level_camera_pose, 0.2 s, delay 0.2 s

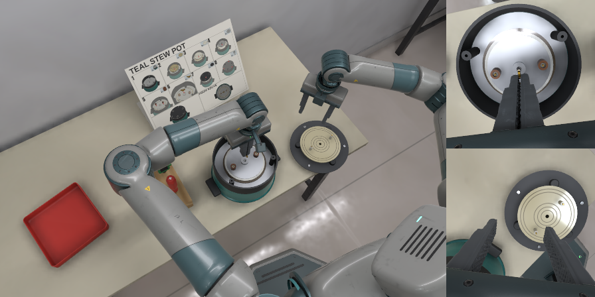R 304 1045 616, 0 100 0, 87 0 -49, 72. L 68 1044 477, 0 100 0, -88 0 -47, 2. Base. Camera 1227, 0 91 42, 100 0 0
R576761404500600500587500451072 L517761369500600500412500453002 B500500500

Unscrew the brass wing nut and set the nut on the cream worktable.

L508755376500600500402500517000
